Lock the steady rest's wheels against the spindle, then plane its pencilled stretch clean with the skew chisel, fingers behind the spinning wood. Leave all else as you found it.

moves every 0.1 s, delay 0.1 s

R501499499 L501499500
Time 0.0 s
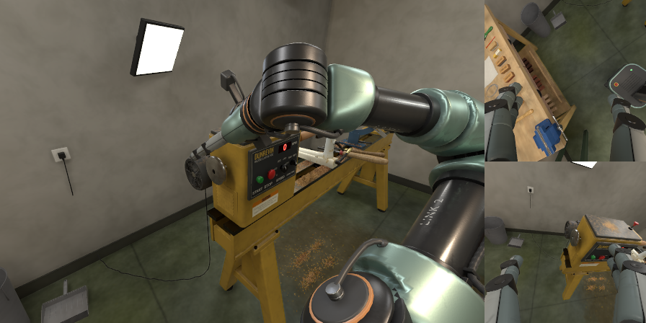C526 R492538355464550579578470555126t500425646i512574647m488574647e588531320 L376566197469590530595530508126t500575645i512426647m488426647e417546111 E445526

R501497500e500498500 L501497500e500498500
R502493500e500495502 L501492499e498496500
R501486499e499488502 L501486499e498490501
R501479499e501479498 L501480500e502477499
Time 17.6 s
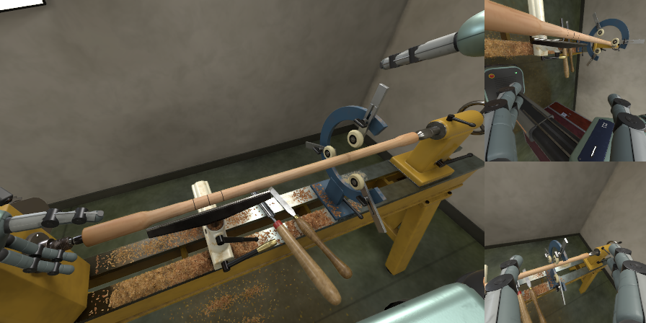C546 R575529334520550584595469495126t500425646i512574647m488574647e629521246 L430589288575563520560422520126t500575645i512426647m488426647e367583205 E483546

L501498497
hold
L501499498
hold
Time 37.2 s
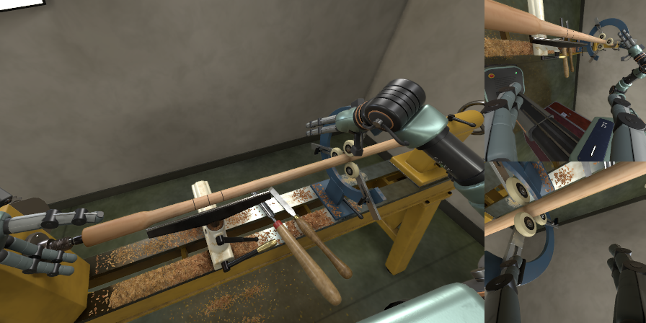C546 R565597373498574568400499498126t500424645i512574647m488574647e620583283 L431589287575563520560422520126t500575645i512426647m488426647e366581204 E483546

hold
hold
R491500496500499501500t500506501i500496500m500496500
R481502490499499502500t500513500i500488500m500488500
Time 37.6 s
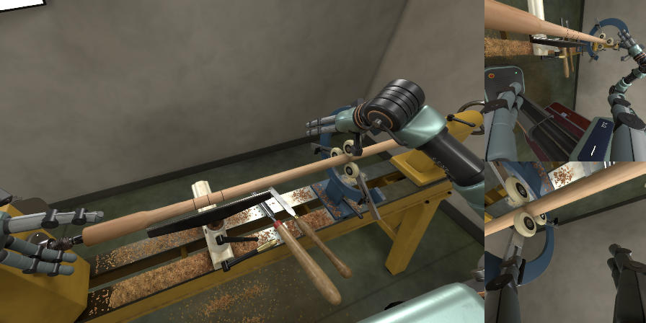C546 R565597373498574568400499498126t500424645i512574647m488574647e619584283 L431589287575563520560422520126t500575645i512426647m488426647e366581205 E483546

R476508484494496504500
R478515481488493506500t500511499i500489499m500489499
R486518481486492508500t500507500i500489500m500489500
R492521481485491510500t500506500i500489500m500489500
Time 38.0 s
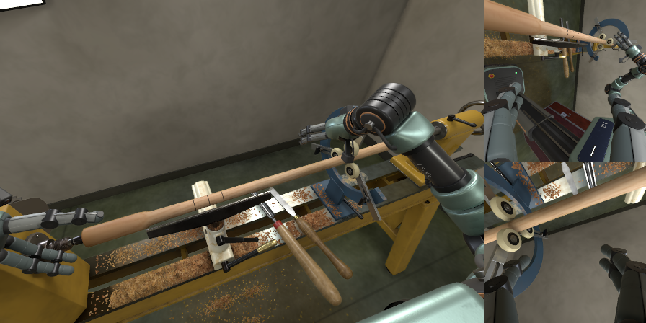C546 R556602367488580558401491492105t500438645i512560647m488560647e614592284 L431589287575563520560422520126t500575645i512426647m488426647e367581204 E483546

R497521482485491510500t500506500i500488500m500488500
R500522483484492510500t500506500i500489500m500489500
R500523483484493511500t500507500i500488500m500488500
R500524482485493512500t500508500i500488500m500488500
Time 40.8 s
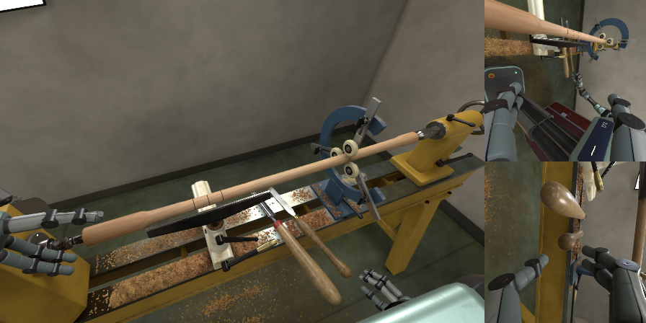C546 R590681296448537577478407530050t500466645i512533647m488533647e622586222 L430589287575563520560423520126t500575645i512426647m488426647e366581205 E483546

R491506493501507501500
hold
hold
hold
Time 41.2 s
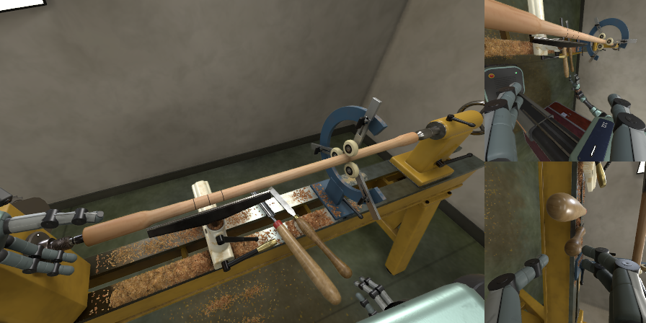C546 R587684293454536582482407531050t500466645i512533647m488533647e616590213 L431589287575563520560422520126t500575645i512426647m488426647e366581205 E483546

hold
R500499499
R498499501
R495500508
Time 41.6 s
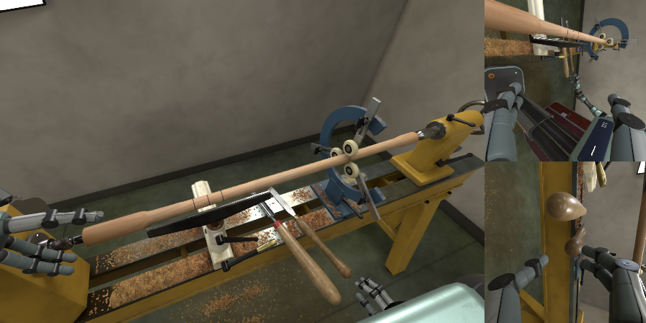C546 R587684293454536581482407531050t500466645i512533647m488533647e616590214 L431589287575563520560422520126t500575645i512426647m488426647e366581205 E483546

R491501516500501501500
R489502520
R488502521
R488502522
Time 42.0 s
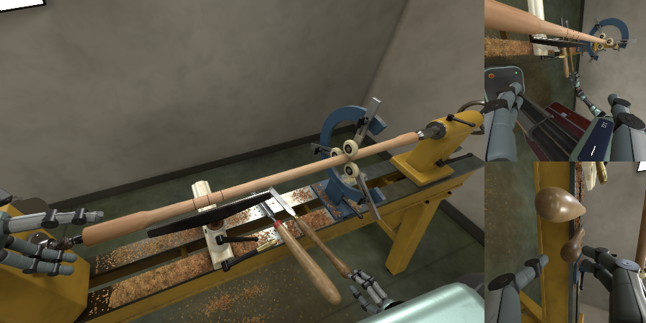C546 R583684300454535582483406531050t500466645i512533647m488533647e615593215 L431589287575563520560422520126t500575645i512426647m488426647e366581205 E483546

R488502522
R487502522
R487502521
R488501521
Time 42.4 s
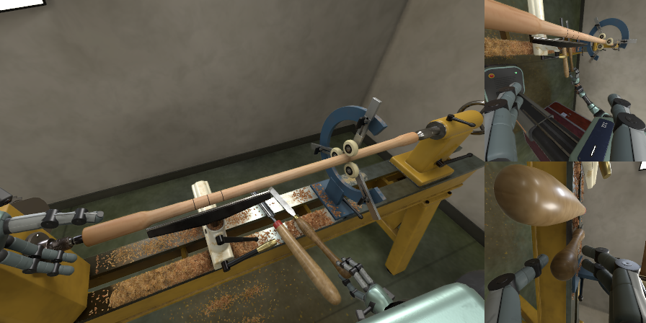C546 R578686309454535582483406531050t500466645i512533647m488533647e613598217 L431589287575563520560422520126t500575645i512426647m488426647e366581205 E483546

R489501521
R489502519
R491502515
hold
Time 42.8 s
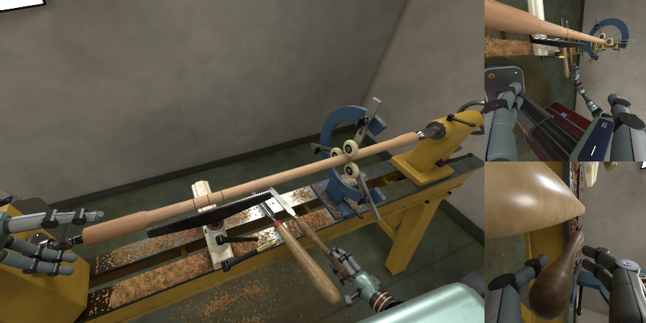C546 R573686317454535582483406531050t500466645i512533647m488533647e610603220 L431589287575563520560422520126t500575645i512426647m488426647e366581205 E483546

R499499502
hold
Rt500505500i500494500m500494500
Rt500511500i500488500m500488500
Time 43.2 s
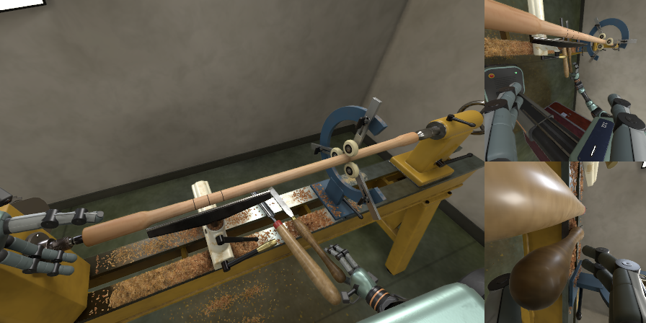C546 R572687319454535582483406531050t500466645i512533647m488533647e609605221 L431589287575563520560422520126t500575645i512426647m488426647e366581205 E483546

Rt500511500i500488500m500488500
Rt500511500i500488500m500488500
Rt500506500i500496500m500499500
Rt500508498i500493498m500494498
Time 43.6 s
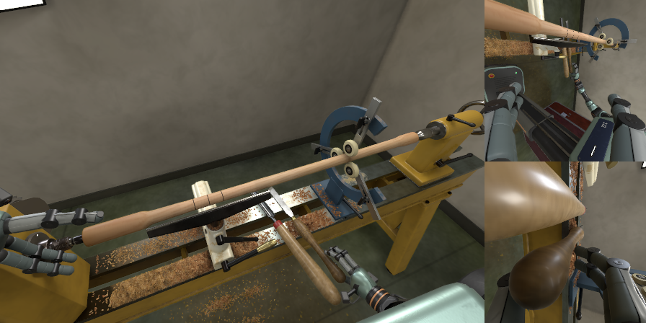C546 R572687319454535582483406531025t500478645i512520647m488520647e609605221 L431589287575563520560422520126t500575645i512426647m488426647e366581205 E483546

Rt500516493i500486495m500487495
Rt500524488i500479492m500479492
Rt500520490i500481492
Rt500513495i500485494m500487496
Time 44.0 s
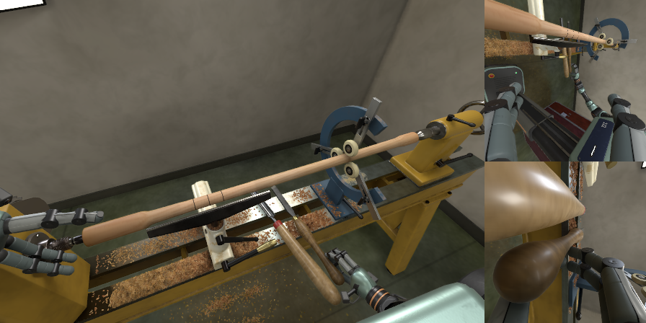C546 R572686319454535582483406531000t500497637i512508643m488506641e609605221 L431589287575563520560422520126t500575645i512426647m488426647e366581205 E483546

Rt500486508i500509505m500510505
Rt500486508
Rt500486507m500510504
Rm500505502
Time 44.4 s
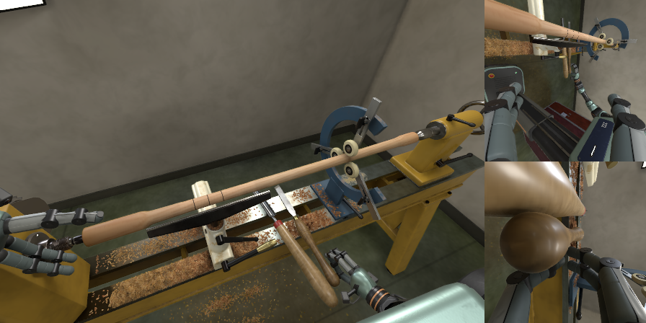C546 R572687319454535582483406531006t500488643i512512646m488512645e609605221 L431589287575563520560422520126t500575645i512426647m488426647e366581205 E483546

hold
hold
hold
hold
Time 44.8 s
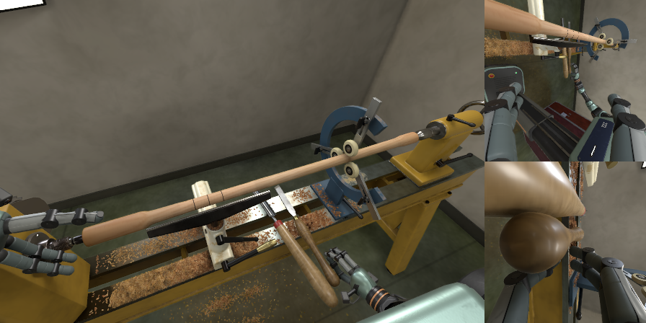C546 R572687319454535582483406531013t500484645i512514647m488515646e609605221 L431589287575563520560422520126t500575645i512426647m488426647e366581205 E483546

hold
hold
hold
hold
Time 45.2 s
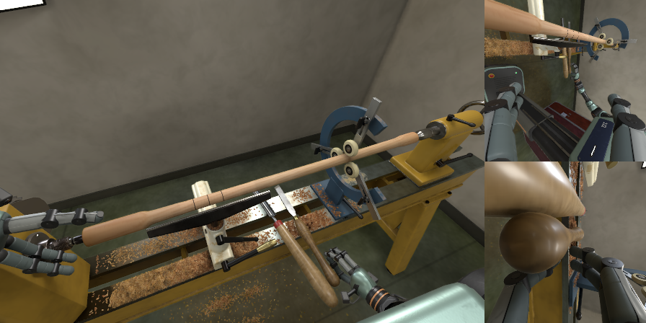C546 R572687319454535582483406531013t500484645i512514647m488515646e609605221 L431589287575563520560422520126t500575645i512426647m488426647e366581205 E483546

R501497499502500501500
R501494499505500503500
R500491499508500505500
R500489499510500506500
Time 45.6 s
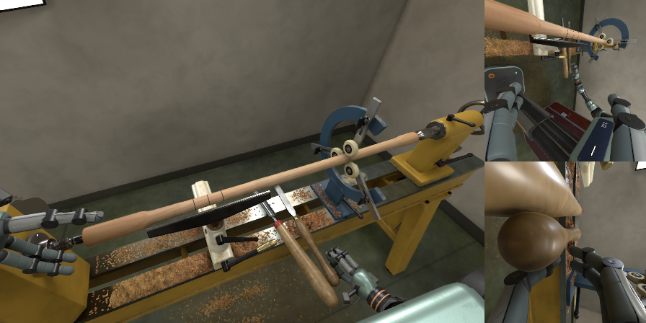C546 R573685319453531583485405527013t500484645i512514647m488515646e608605221 L431589287575563520560422520126t500575645i512426647m488426647e366581205 E483546

R500488499511500506500
R501488499512500507500
R501488499512500507500
R500487499512500507500
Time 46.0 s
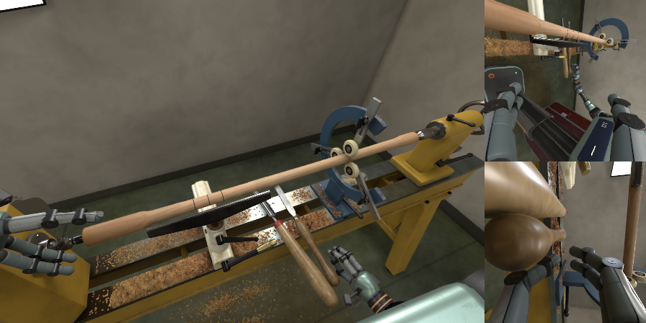C546 R573680318451513586494401511013t500484645i512514647m488515646e605608221 L431589287575563520560422520126t500575645i512426647m488426647e366581205 E483546

R500486500511500506500
R500484500511500506500
R500478500510500505500t500504499i500497499m500497499
R500472499509500505500t500502500i500499500m500498500
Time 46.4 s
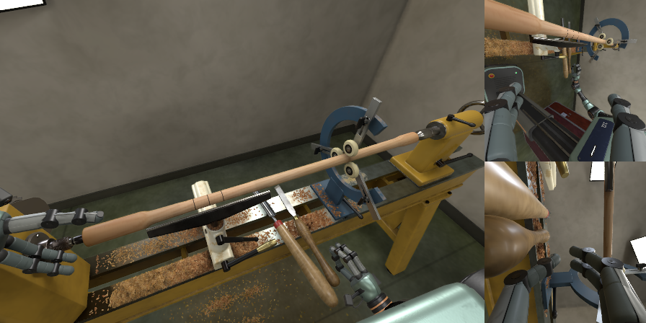C546 R572673319451495587503400495013t500484645i512514647m488515646e602611222 L431589287575563520560422520126t500575645i512426647m488426647e366581205 E483546

R501471499506500504500t500505499i500496499m500496499
R500474499505500503500t500499500i500501500m500501500
R500485499t500499501i500501501m500501501
R500494500t500498501i500501501m500501501
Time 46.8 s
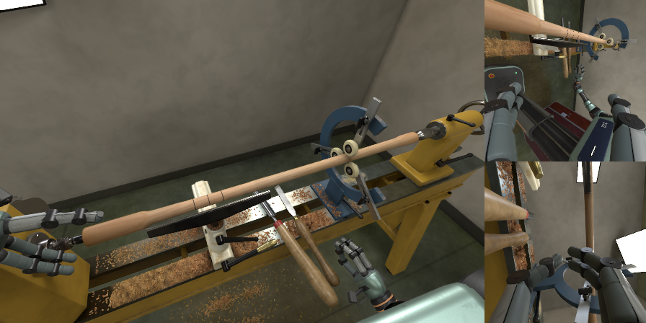C546 R572662318451485586508401487008t500487645i512512646m488512646e605608221 L431589287575563520560422520126t500575645i512426647m488426647e366581205 E483546

hold
hold
hold
hold
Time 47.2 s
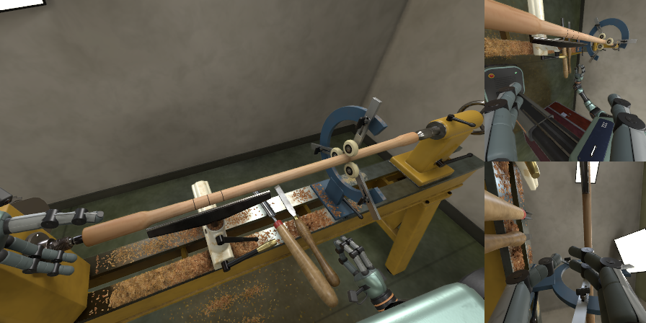C546 R572662319452485586508401487010t500486646i512513647m488513647e606607221 L431589287575563520560422520126t500575645i512426647m488426647e366581205 E483546

R503504496498501499500t500492500i500508500m500508500
R505509492494503497500t500484500i500517500m500517500
R507513489491504495500t500479500i500522500m500521500
R508515486490505494500
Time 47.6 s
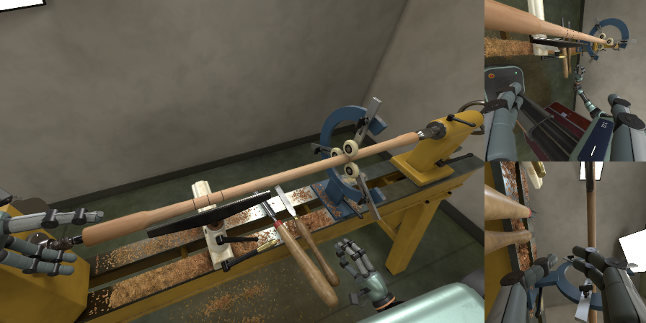C546 R574665317453491588505400492030t500476646i512522647m488523647e606606219 L431589287575563520560422520126t500575645i512426647m488426647e366581205 E483546

R508515484490505494500
R508514482490505495500
R507511481491504496500
R507509479492504496500
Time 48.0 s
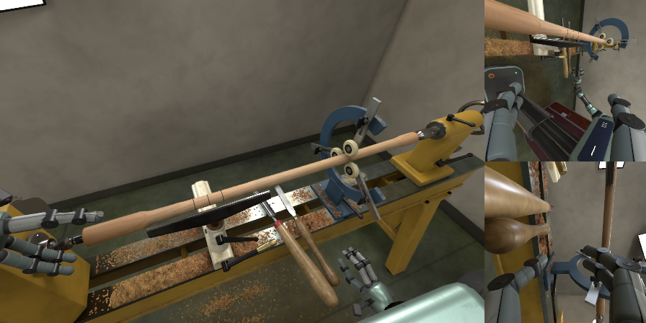C546 R577671310460507591497400506054t500464646i512536647m488535647e608601215 L431589287575563520560422520126t500575645i512426647m488426647e366581205 E483546

R507508478493503496500
R506507478494503497500
R503507477495502497500
R500508477495502497500
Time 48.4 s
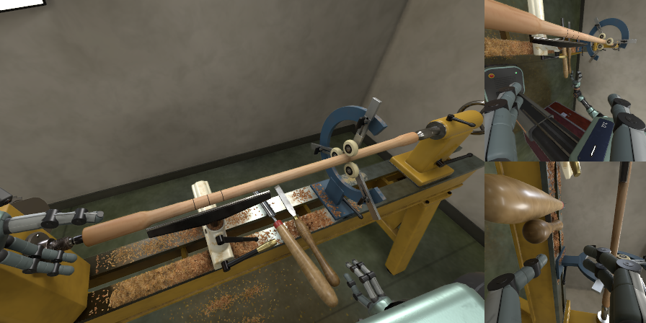C546 R580675302465518592492402516055t500464646i512536647m488535647e610596210 L431589287575563520560422520126t500575645i512426647m488426647e366581205 E483546

R497509478494502497500
R495511480494501497500
R492511482492500497500
R490510485491499497500
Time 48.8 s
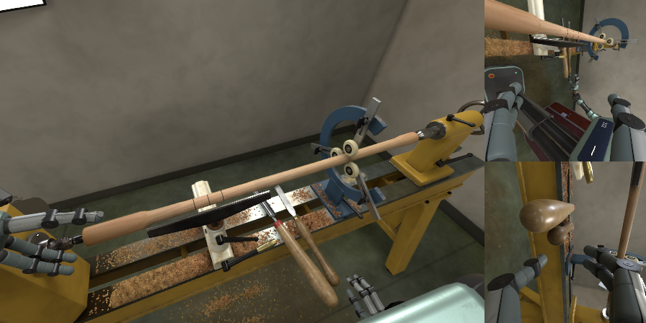C546 R578679293467527591488404525055t500464646i512536647m488535647e607594204 L431589287575563520560422520126t500575645i512426647m488426647e366581205 E483546

R488504493489498498500
R488500502490497498500
R489500509493497499500
R491503513
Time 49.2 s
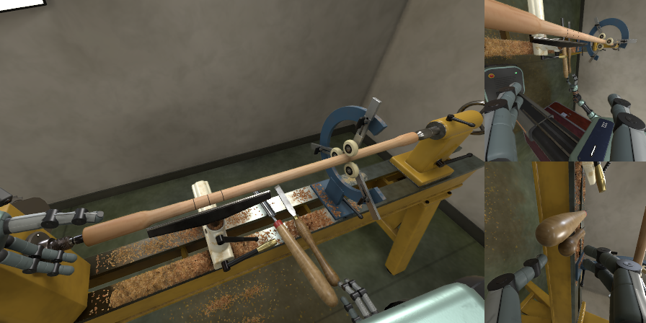C546 R573681291466541585484409538055t500464646i512536647m488535647e608590203 L431589287575563520560422520126t500575645i512426647m488426647e366581205 E483546

R493504516
R493505515
R493505514
R494504512
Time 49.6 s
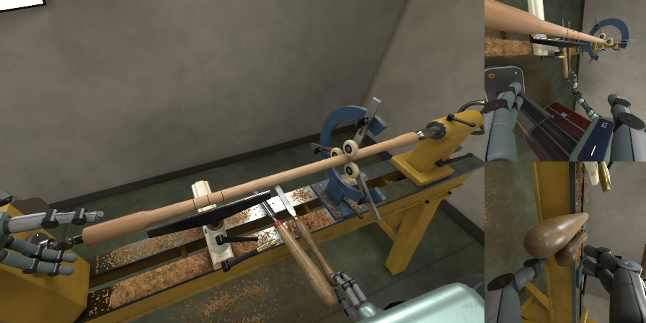C546 R570684297465542584484409539055t500464646i512536647m488535647e607594205 L431589287575563520560422520126t500575645i512426647m488426647e366581205 E483546

R497502507
hold
R501500500
Rt500504500i500495500m500495500
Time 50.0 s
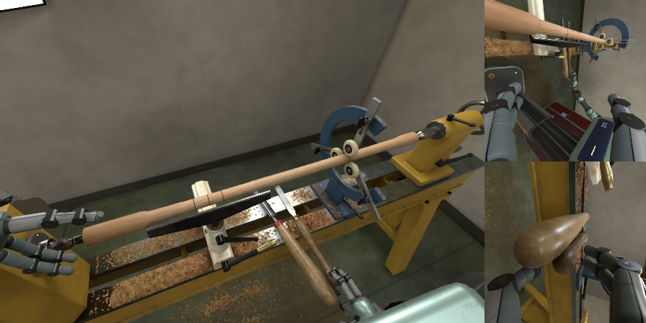C546 R569684300465542584484409539055t500464646i512536647m488535647e606597205 L431589287575563520560422520126t500575645i512426647m488426647e366581205 E483546

Rt500512500i500488500m500488500
Rt500509500i500491500m500492500
Rt500508498i500494498m500494498
Rt500503500i500496500m500497500
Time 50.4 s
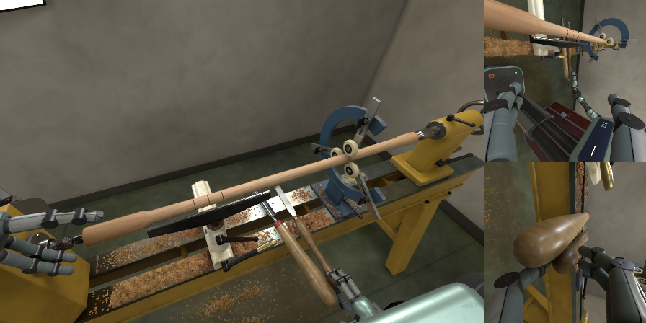C546 R569684300465542584484409539036t500473645i512527647m488526647e606597206 L431589287575563520560422520126t500575645i512426647m488426647e366581205 E483546

Rt500507498i500494499m500494499
Rt500517495i500487497m500487497
Rt500519493i500486496m500486496
Rt500514495i500492497m500488496
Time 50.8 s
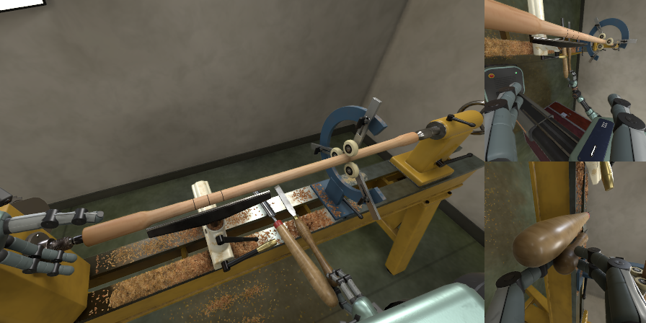C546 R569685300465542584484409539029t500477645i512520646m488524646e606597206 L431589287575563520560422520126t500575645i512426647m488426647e366581205 E483546

Rt500512496i500494498m500489497
Rt500510497i500496499m500491498
Rt500509498i500497499m500492498
Rt500508498m500491498
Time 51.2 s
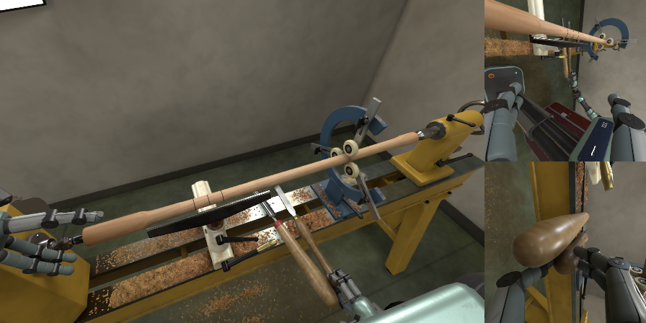C546 R569684300465541584484409538029t500476645i512520645m488524646e606597206 L431589287575563520560422520126t500575645i512426647m488426647e366581205 E483546

Rt500507498i500498499m500492498
hold
Rt500506499i500499500m500493499
R501499500
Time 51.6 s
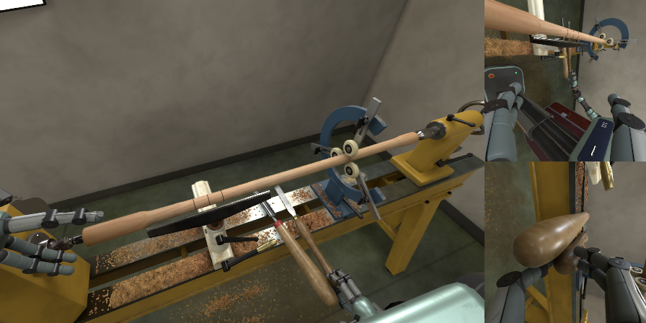C546 R569685300465542584484409538029t500476645i512521645m488524646e606597206 L431589287575563520560422520126t500575645i512426647m488426647e366581205 E483546

R505499501500499500500
R509499503501497500500t500506498m500494499
R513500505501496501500t500505499i500499500m500495499
R514500506501496501500t500503499i500501500m500496499
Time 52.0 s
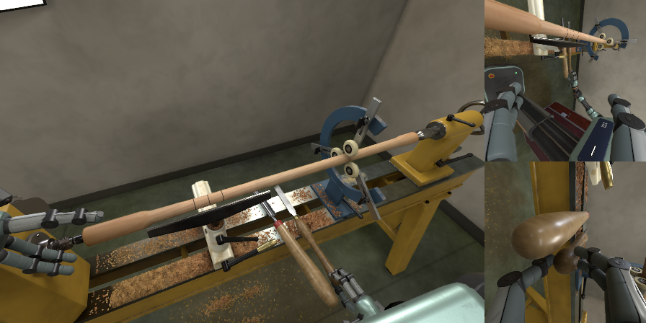C546 R571684301463541583483409537030t500476645i512521646m488524647e608596207 L431589287575563520560422520126t500575645i512426647m488426647e366581205 E483546

R514500505501497501500t500502499
R513499505501497500500m500497499
R513499505501497500500t500502499
R513499505501496500500t500505499i500499500m500495499
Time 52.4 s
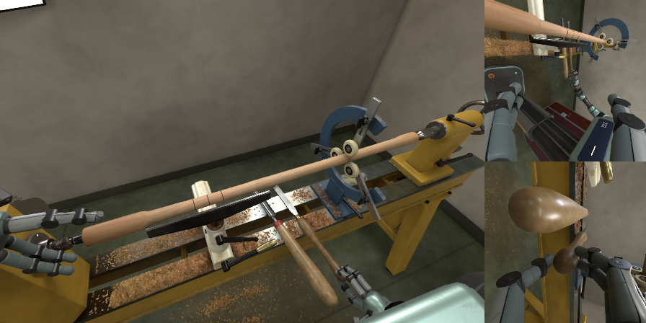C546 R576684303459540582482408536031t500475645i512522646m488524647e612595212 L431589287575563520560422520126t500575645i512426647m488426647e366581205 E483546

R513500505501496501500t500507498i500497499m500494498
R512500504t500506499m500495499
R507499502500499500500t500501500i500499500m500498500
Rt500498500i500502500m500501500
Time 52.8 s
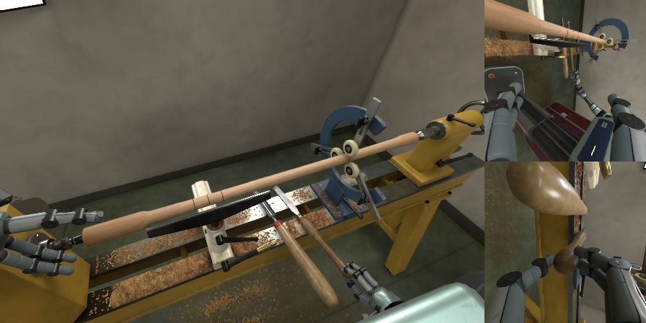C546 R581685305455539580482408534030t500476645i512521646m488524647e615594217 L431589287575563520560422520126t500575645i512426647m488426647e366581205 E483546

R500499499t500497500i500503500m500502500
Rt500496500i500505500m500504500
Rt500496500i500505500m500505500
Rt500493500i500508501m500507500
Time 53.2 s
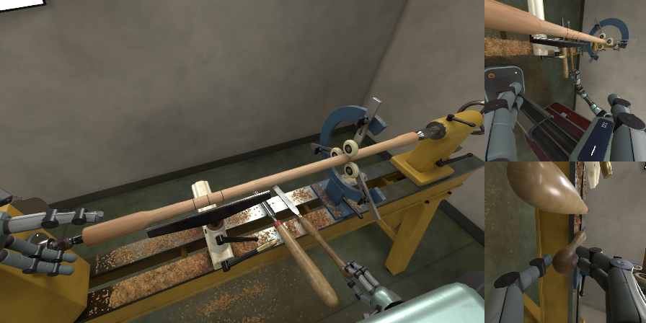C546 R582684305455539580481408534037t500472646i512524646m488527647e616594218 L431589287575563520560422520126t500575645i512426647m488426647e366581205 E483546

Ri500507501
hold
Ri500503500
hold
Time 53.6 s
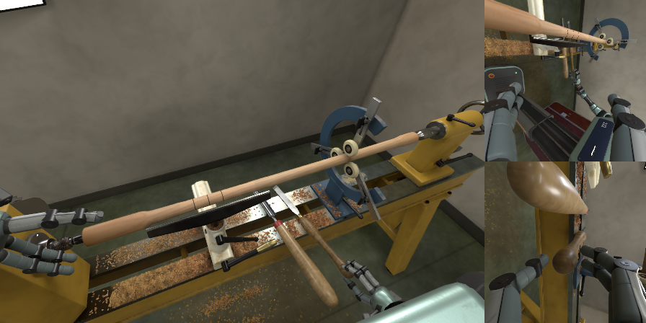C546 R581684305455539580481408534049t500466646i512531647m488532647e616594218 L431589287575563520560422520126t500575645i512426647m488426647e366581205 E483546

hold
hold
hold
hold
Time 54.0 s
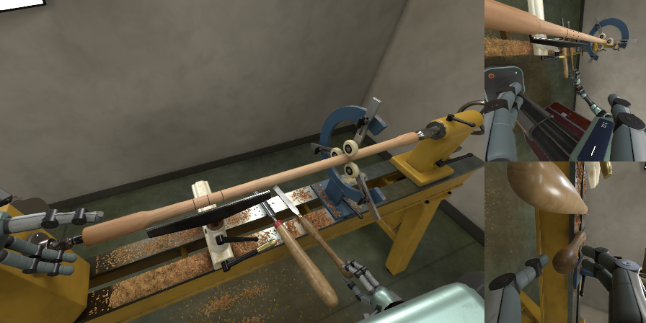C546 R582684305455539580481408534050t500466646i512533646m488533647e616594218 L431589287575563520560422520126t500575645i512426647m488426647e366581205 E483546

hold
hold
hold
hold
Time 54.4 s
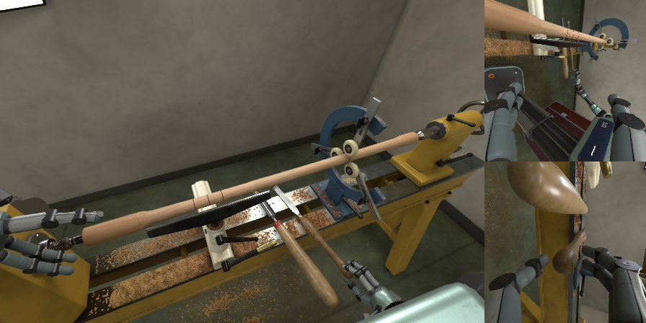C546 R582684305455539580481408534050t500466646i512533646m488533647e616594218 L431589287575563520560422520126t500575645i512426647m488426647e366581205 E483546

hold
R500500500
hold
R500500500
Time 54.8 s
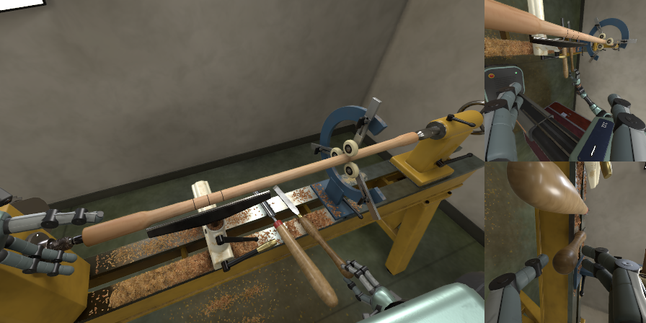C546 R581685305455539580481408534050t500466646i512533646m488533647e616594218 L431589287575563520560422520126t500575645i512426647m488426647e366581205 E483546

hold
hold
hold
hold
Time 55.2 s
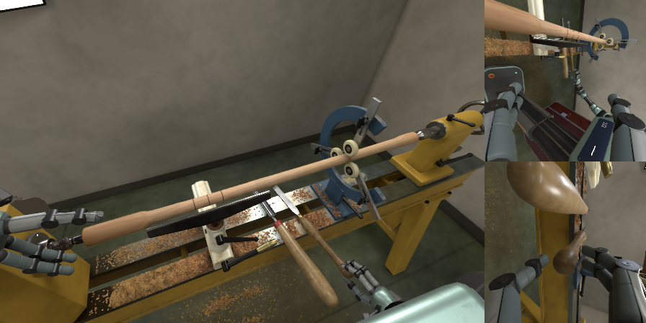C546 R581685305455539580481408534050t500466646i512533646m488533647e616594218 L431589287575563520560422520126t500575645i512426647m488426647e366581205 E483546

hold
hold
hold
hold
